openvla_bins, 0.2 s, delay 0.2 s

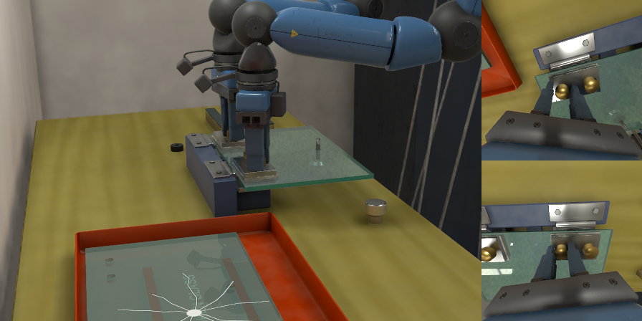R -14 -55 1423, 3 95 30, -37 -27 89, 25. L 29 -1 1245, 3 95 30, 23 -30 93, 33. Base. Camera 454, -3 -96 -30

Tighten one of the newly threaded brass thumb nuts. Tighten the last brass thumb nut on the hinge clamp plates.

128 128 128 129 147 134 34 128 128 128 129 147 134 34 128 128 128
